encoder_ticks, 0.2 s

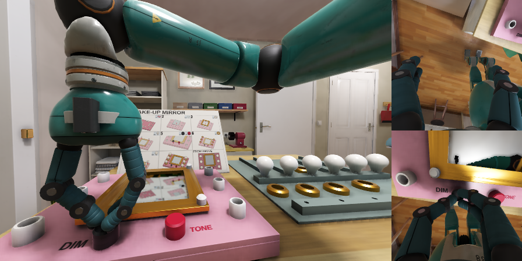R joints 110 36 -72 113 -87 91 11, 372 23 68, 0 0 -100, -2 -100 0, 0, tips 0 -8 143, 12 9 145, -12 9 145. L joints 28 120 22 127 -52 91 -40, 320 301 218, 0 0 -100, 0 -100 0, 126, tips 0 75 145, 12 -74 147, -12 -74 147. Torso joints 414. Base. Head -20 2. Camera 185 -31 175, 94 -34 -3, -34 -94 0
3305,2460,1232,3330,1060,3088,2179,0,0,-8,143,12,9,145,-12,9,145,2364,3416,2295,3496,1459,3084,1595,126,0,75,145,12,-74,147,-12,-74,147,414,0,0,2048,1822,2066

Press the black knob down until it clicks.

3304,2460,1231,3330,1059,3087,2179,0,0,3,139,12,0,142,-12,0,142,2364,3416,2295,3496,1459,3084,1595,126,0,75,145,12,-74,147,-12,-74,147,414,0,0,2048,1823,2067
